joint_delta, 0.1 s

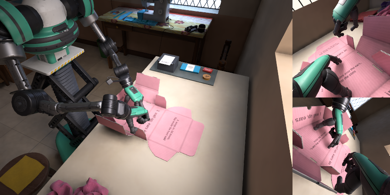R joints 36 25 -21 79 61 -73 -76, 580 -175 84, 34 -5 -94, 14 99 0, 21, tips 16 22 107, 17 72 108, 6 43 74, -10 40 66, -21 40 59. L joints 25 13 -47 94 11 -60 43, 476 -53 18, -1 -25 -97, -98 21 -4, 93, tips 15 5 124, 24 -102 125, 6 -103 126, -10 -40 67, -21 -39 60. Torso joints 313. Base. Camera 805 -620 697, -30 69 -66, 92 40 0

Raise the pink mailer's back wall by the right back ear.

R517480491429513525428494t501505499i501495499m500500498r500500500l500500499 L487499494484486520508496t502499499i500499500m498506501r500501500l500499500 T499 B500500500
